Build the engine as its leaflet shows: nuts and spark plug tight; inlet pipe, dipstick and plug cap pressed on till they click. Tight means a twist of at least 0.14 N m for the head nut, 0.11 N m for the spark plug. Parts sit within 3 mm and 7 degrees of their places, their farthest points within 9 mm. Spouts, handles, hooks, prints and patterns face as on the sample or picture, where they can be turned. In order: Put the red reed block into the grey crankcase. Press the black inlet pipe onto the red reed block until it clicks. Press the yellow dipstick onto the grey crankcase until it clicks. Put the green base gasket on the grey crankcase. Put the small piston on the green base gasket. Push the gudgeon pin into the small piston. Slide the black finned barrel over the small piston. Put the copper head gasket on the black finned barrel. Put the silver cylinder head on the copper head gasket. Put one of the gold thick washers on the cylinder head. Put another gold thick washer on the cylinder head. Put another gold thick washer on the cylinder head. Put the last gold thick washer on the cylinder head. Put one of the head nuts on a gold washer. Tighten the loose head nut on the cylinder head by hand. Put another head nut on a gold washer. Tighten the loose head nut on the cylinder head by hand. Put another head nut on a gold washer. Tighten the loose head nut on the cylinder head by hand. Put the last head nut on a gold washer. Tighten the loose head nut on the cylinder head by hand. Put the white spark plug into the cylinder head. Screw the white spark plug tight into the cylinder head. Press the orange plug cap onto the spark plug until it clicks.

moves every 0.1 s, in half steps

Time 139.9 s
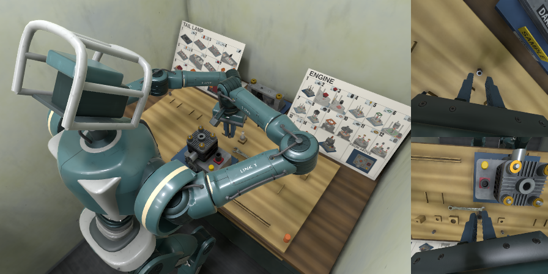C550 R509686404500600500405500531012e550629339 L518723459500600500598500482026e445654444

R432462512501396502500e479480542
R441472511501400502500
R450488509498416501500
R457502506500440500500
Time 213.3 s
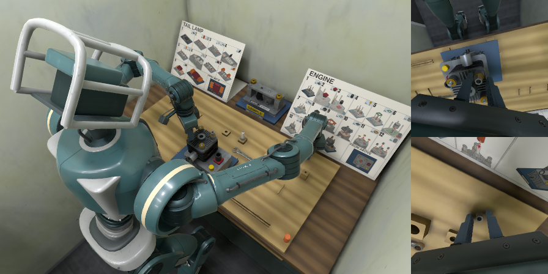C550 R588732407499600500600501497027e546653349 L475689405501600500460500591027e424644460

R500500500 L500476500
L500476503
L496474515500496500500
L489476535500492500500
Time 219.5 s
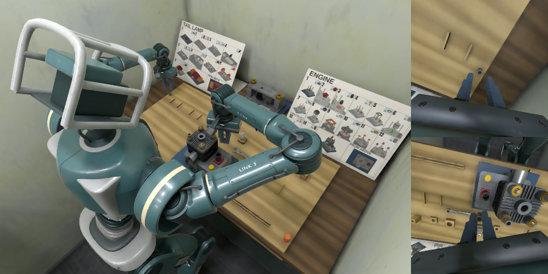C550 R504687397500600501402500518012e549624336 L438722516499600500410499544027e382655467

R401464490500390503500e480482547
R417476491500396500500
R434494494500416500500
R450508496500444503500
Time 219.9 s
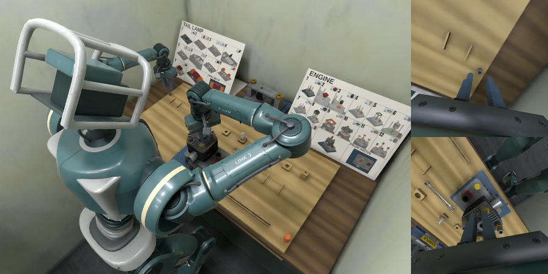C550 R488684395500600501412500453012e545621345 L438722516499600500410499544027e382655467

R472510498500470503500
hold
hold
hold
R502510499
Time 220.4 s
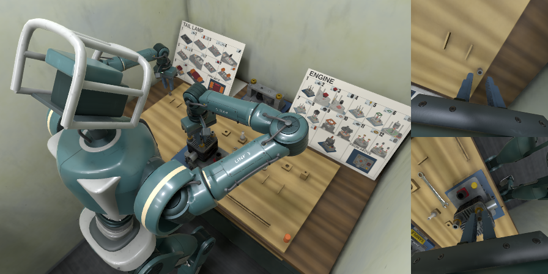C550 R485685395499600501416499446012e545623348 L438722516499600500410499544027e382655467

R502518499
R500520500
R500514500
R500508500
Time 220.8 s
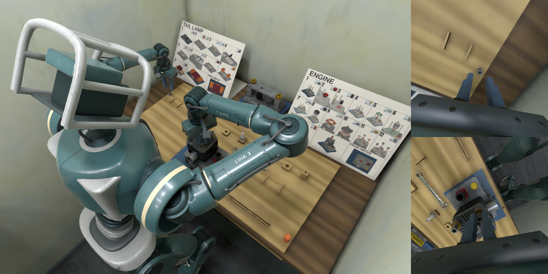C550 R485688395499600501416500446012e545624348 L438722516499600500410499544027e382655467

hold
hold
R500506500500548500500e496490501
R500506500500598500500
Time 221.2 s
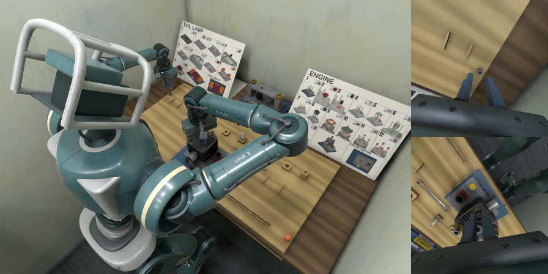C550 R485688395499600501406500466012e545623348 L438722516499600500410499544027e382655467

R500506500498622501500
R500506500498624501500e496480498
R500506500498626501500
R500506500498624501500
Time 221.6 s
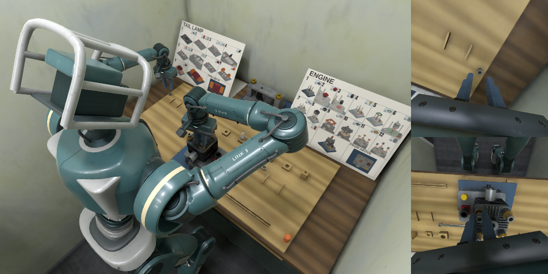C550 R485688395500600501413499550012e543619348 L438722516500600500410499544027e382655467

R500506500500624503500e493480497
R500506500500626503500
R500506500500626503500
R500506500500624503500e492480499
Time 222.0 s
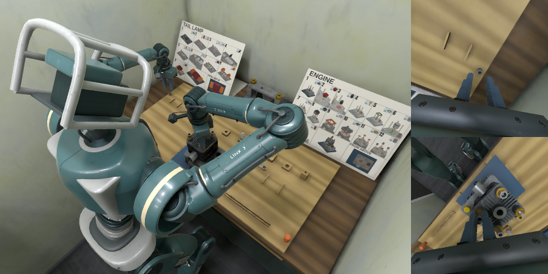C550 R485688395500600501483499599012e542615348 L438722516499600500410499544027e382655467

R500506500500624503500
R500504500500624503500
R500504500500624503500e486474498
R501504502501626502500
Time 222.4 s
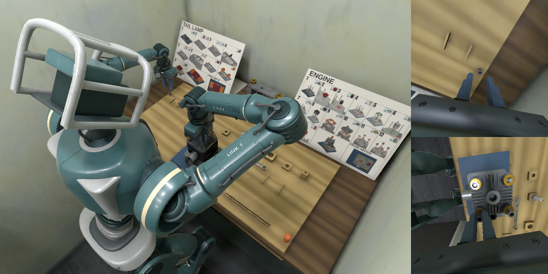C550 R485688395499600501565500576012e540610347 L438722516499600500410499544027e382655467

R501504502500626500500
R501504502498626501500
R501504502500624503500e480470500
R501504502501624502500
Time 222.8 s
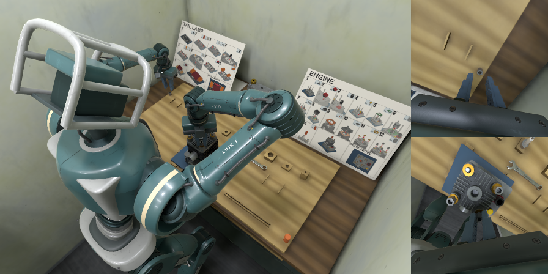C550 R485688395499600501600501498012e536604347 L438722516500600500410499544027e382655467

R501504502500624500500
R501504502498626501500
R501504502501626502500e470464499
R501504502500626503500
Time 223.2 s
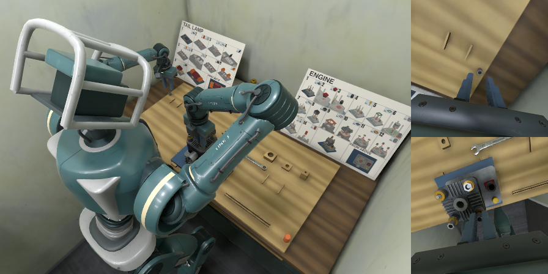C550 R485688395500600501562501422012e531597347 L438722516500600500410499544027e382655467

R501504502500624503500
R501504502501624502500
R501504502500624500500e452458502
R501502502501616502500
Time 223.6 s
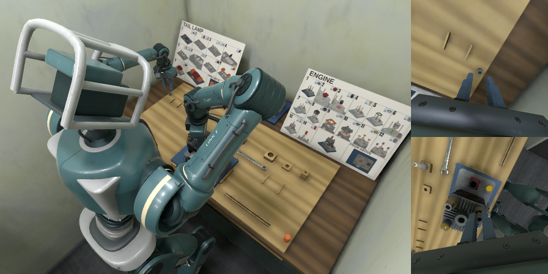C550 R485688395499600501480501402012e523589347 L438722516499600500410499544027e382655467

R501502502501576502500
R501502502501532502500
hold
hold
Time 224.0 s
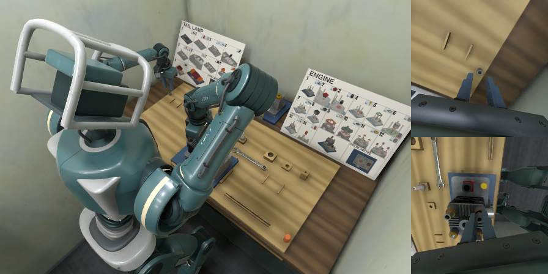C550 R485688395499600501458500409012e519586347 L438722516499600500410499544027e382656467

R501502502500466500510
R501502502500430500508
R501502502500400500500
R500500500502384499500
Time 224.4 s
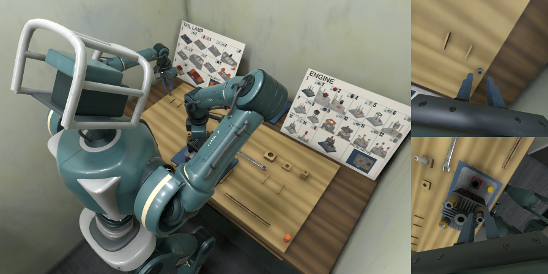C550 R485689395499600500510500400020e525590347 L438722516499600500410499544027e382656467

R500500500502378499500
R500500500502376499500
R500500500502374499500e530534501
R500500500500374500500
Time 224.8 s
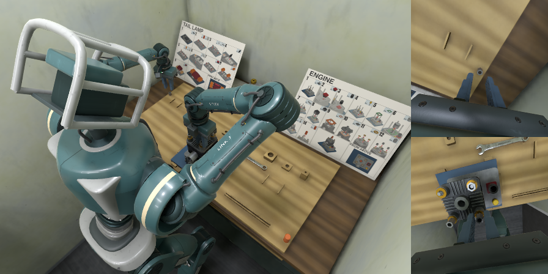C550 R485688395499600501583501445020e532598347 L438722516499600500410499544027e382655467

R500500500499374498500
R500502500502374499500
R500500500502374499500e517526500
R499500498500376500500
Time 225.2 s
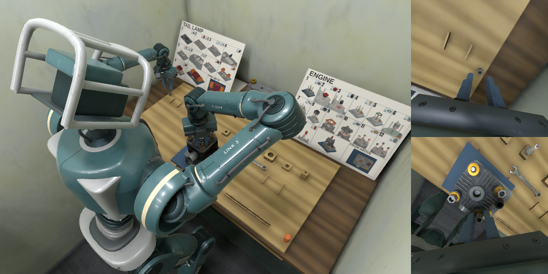C550 R485688395499600501595500532020e537605347 L438722516499600500410499544027e382655467

R500500500500374500500
R500500500502376499500
R500500500502376499500e511524502
R499500498499376498500
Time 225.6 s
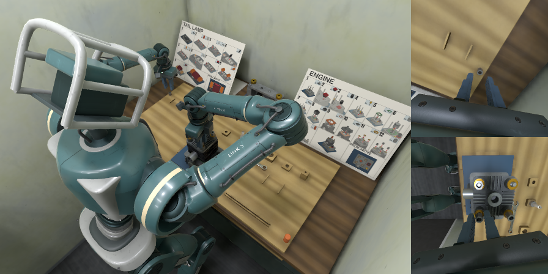C550 R485688395499600501536499593020e540611347 L438722516499600500410499544027e382655467

R500500500500374500500
R500500500500374500500e511524502
R500500500502374499500
R498500501502374499500
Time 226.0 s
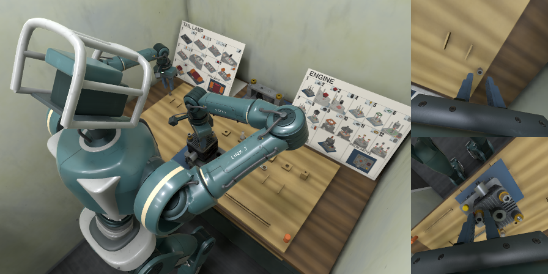C550 R485688395499600501449498586020e543616348 L438722516500600500410499544027e382655467

R500500500500374500500e506520501
R500500500500374500500
R500500500502374499500
R500500500502382499500e504520505
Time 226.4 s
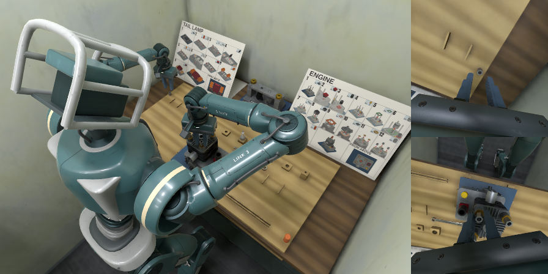C550 R485688395499600501401499514020e544621348 L438722516499600500410499544027e382656467

R500500500500424497500
R500500500500470500500
hold
hold
